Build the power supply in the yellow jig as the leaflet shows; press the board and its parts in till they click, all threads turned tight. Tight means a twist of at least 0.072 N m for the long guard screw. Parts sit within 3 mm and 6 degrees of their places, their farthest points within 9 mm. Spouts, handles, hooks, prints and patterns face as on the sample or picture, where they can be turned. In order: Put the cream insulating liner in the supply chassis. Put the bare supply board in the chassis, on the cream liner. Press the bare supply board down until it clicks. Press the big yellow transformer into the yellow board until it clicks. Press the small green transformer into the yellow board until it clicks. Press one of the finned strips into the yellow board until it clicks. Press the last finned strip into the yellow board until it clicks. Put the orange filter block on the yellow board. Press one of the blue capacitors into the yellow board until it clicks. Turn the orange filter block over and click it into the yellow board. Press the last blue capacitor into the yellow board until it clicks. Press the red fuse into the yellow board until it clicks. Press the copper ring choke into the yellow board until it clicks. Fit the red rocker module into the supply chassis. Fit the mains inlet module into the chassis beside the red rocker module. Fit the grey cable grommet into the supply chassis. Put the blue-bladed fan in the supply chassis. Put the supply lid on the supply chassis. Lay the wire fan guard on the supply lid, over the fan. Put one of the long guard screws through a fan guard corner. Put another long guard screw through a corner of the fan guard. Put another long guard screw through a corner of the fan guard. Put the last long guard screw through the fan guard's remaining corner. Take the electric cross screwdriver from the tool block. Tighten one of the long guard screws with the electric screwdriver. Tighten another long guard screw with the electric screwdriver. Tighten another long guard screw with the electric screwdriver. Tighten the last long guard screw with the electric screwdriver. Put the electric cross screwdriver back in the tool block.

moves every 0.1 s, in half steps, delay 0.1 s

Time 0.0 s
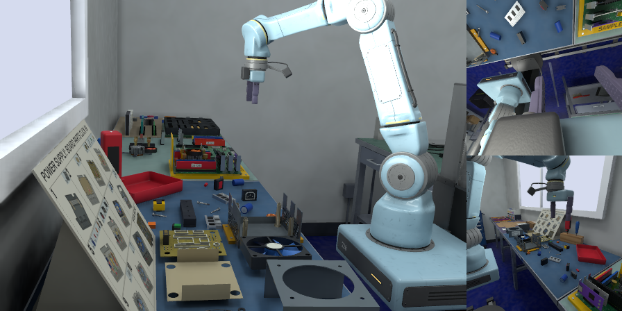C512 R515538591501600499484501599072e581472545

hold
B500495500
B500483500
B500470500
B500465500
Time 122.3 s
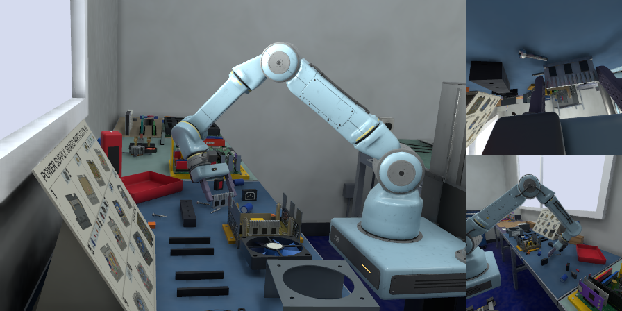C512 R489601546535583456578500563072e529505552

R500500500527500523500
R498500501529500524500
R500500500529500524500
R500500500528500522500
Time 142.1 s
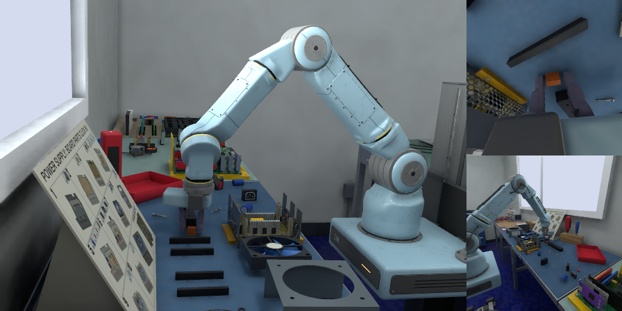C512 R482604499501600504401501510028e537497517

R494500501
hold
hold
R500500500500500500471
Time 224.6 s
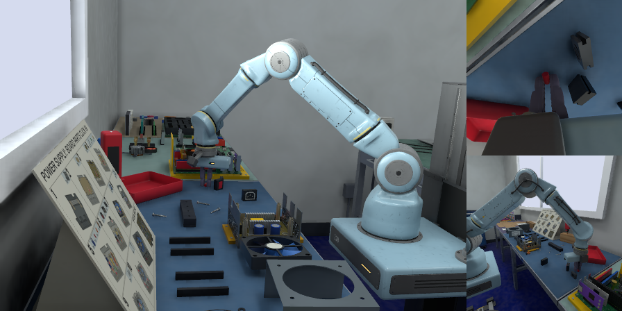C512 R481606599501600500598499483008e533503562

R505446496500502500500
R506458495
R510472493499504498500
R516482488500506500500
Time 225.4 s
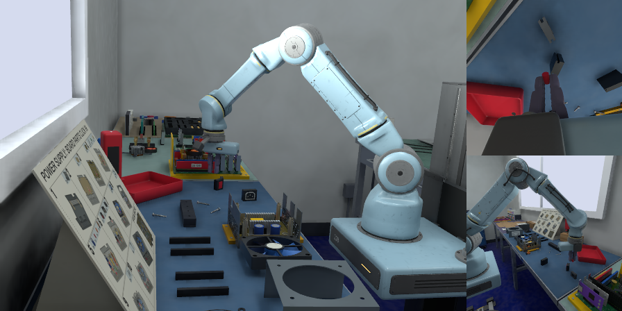C512 R487593593501600500597499475008e541493556

R526504481499510498500
R533508473499512498500
R533516471500514500500
R530526474500512500500
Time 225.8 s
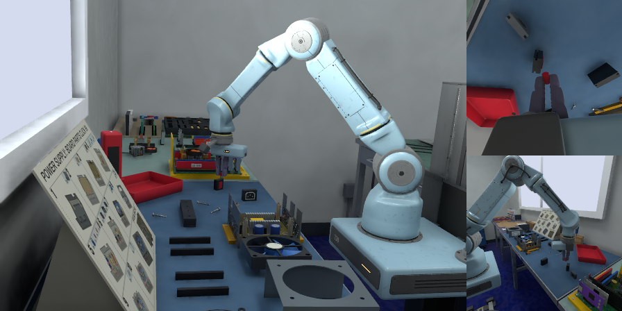C512 R494594587501600500594499465008e544490552

R523526482500508500500
R514522489500506500500
R511528490500506500500
R513534489500506500500
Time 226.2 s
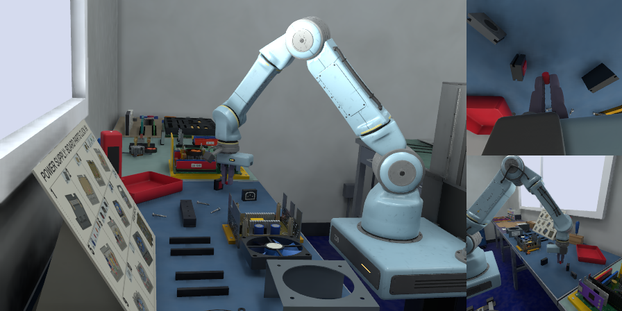C512 R498600584501600500591499459008e544489550

R510532493
R504524498
R500514500
hold
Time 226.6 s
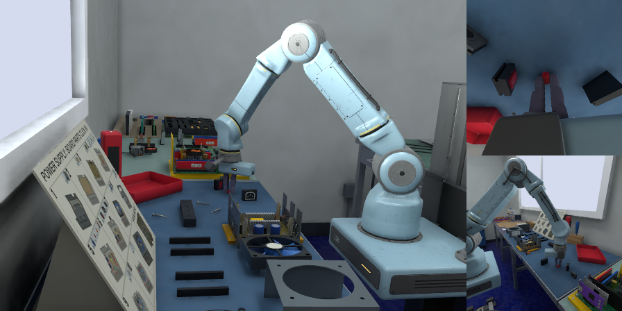C512 R500605582501600500590499457008e541491551

hold
R500500500500500500510
R500500500500500500508
hold
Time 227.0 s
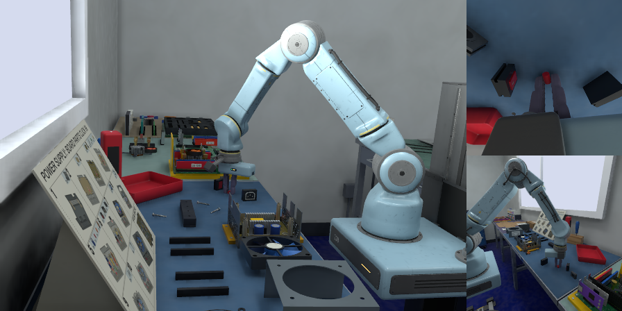C512 R500606582501600500590499457015e541492551

hold
hold
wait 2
R498500501
R496496502
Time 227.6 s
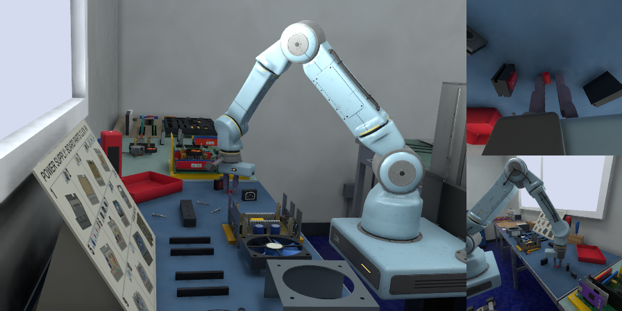C512 R500606582501600500590499457016e541492551

R496482502495500503500
R498470501489500505500
R501472502480500510500
R500482500474500510500
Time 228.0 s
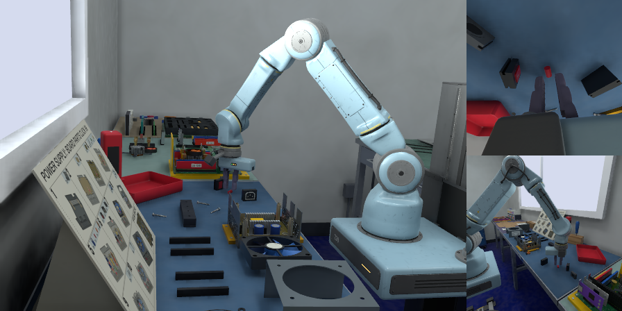C512 R499601583498600494590499457016e544490552

R501488502470500512500
R500490500469500513500
R499492503468500516500
R499494503468500516500
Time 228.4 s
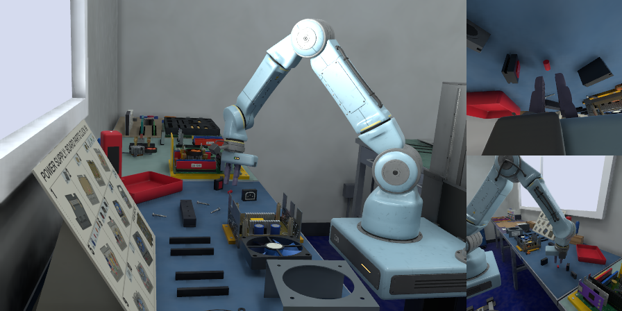C512 R499599583488595472590499457016e550489564

R501498502467500514500e522514567
R501498502467500514500
R502500504467500514500
R501502502469500515500
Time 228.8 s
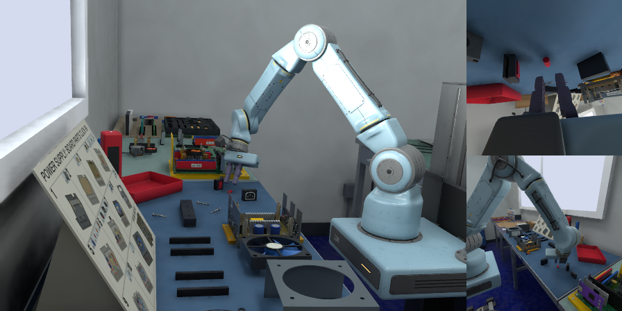C512 R499598583478584451590499457016e554492578

R501504502471500514500
R500500504471500514500
R500500504477500511500
R501500502483500506500
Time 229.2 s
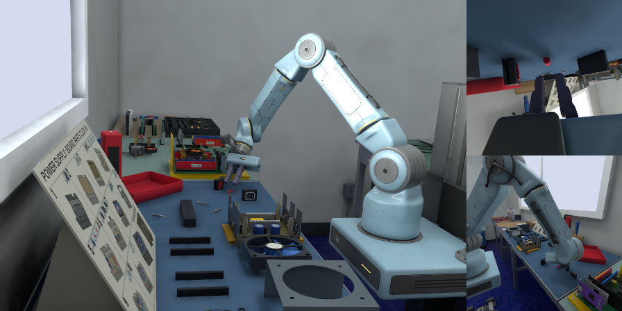C512 R499598584469569434590500457016e557497590

R499500498491500504500
R500502500
R502500499500500500500
R500500500
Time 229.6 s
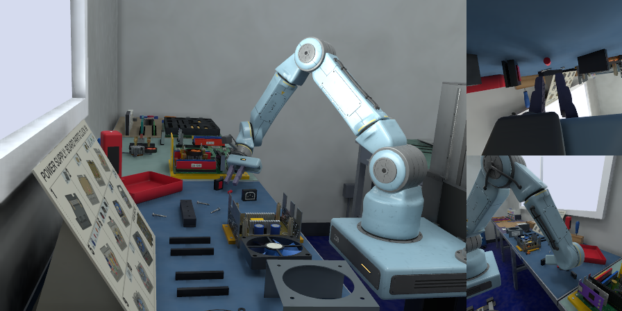C512 R499598584467564431590500457016e558500594

hold
hold
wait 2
R502516499
R503528501
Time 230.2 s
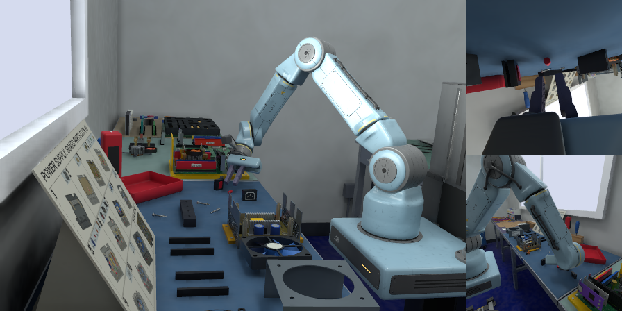C512 R499599584467564431590500457016e558500594

R503530501
R502520499500502500500
R504510498
R504504498
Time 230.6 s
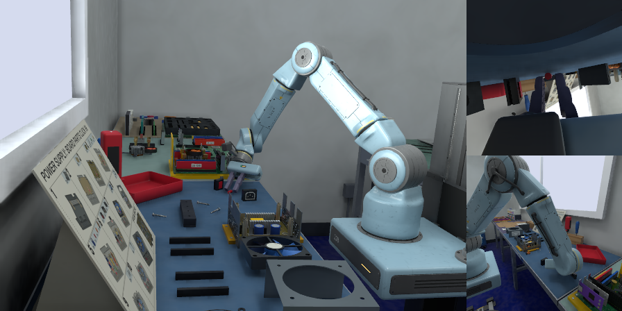C512 R500604584467564431590500457016e556503596

hold
R502500499
R502500499500500500484
hold
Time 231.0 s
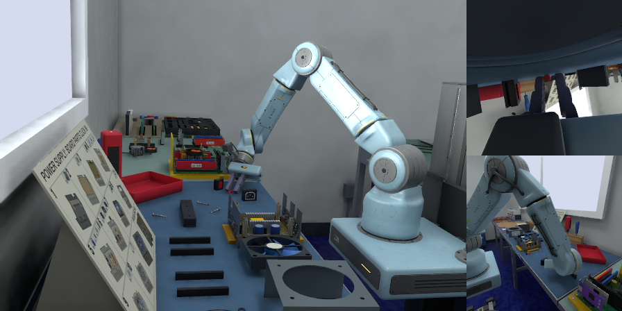C512 R500604583467564431590500457016e556503596

hold
hold
hold
hold
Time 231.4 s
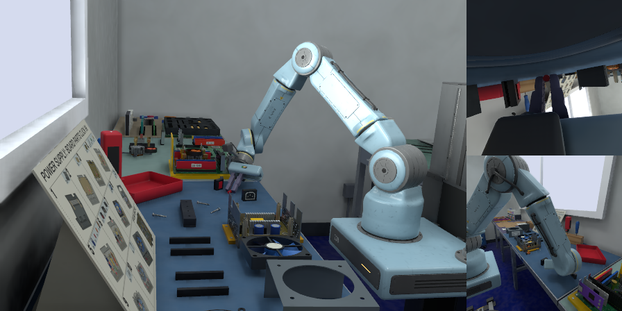C512 R500604583467564431590500457008e556503596

hold
hold
R498490501505500493500
R500480500512502488500
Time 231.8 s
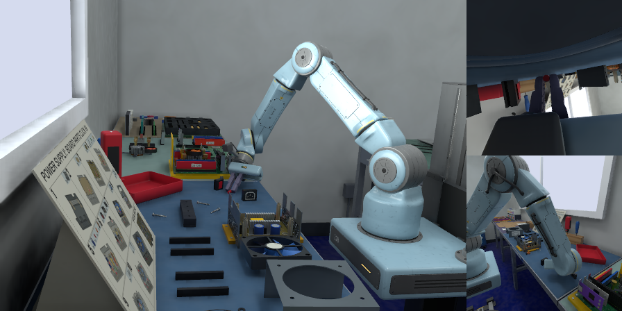C512 R500604583467565431590499456008e556503596

R498482496516502483500
R499492498521504479500
R499496498524504475500
R502496499526504476500
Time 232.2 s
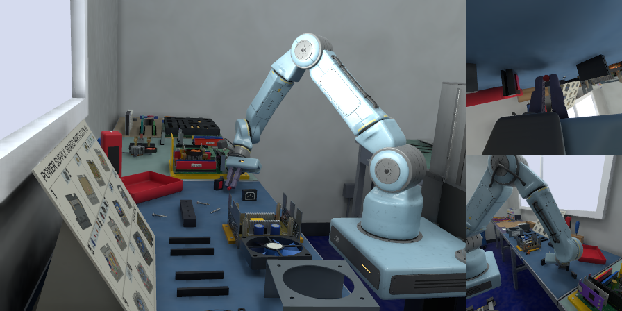C512 R500601583476577441588492454008e554497587

R500498500528506475500
R499498498528506475500
R499498498526506476500
R500496500526506476500
